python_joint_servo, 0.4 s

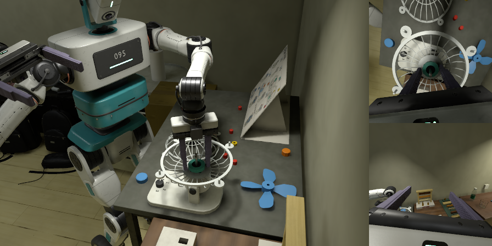R joints 30 60 40 137 -101 89 31, 414 -350 501, 96 22 -15, 20 -97 -14, 128. L joints 93 -6 -90 50 -88 91 -162, 539 -52 141, 1 0 -100, 63 78 0, 60. Torso joints 354. Base. Camera 1047 -591 773, -60 59 -54, 73 68 -6
right.servo_j([0.525, 1.050, 0.704, 2.398, -1.769, 1.545, 0.545])
right.gripper.move(0.128)
left.servo_j([1.616, -0.108, -1.572, 0.879, -1.537, 1.589, -2.832])
left.gripper.move(0.060)
torso.move(0.354)
base.move(0.000, 0.000, 0.000)

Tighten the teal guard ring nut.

right.servo_j([0.525, 1.049, 0.705, 2.398, -1.769, 1.546, 0.544])
left.servo_j([1.619, -0.105, -1.583, 0.895, -1.530, 1.590, -1.962])
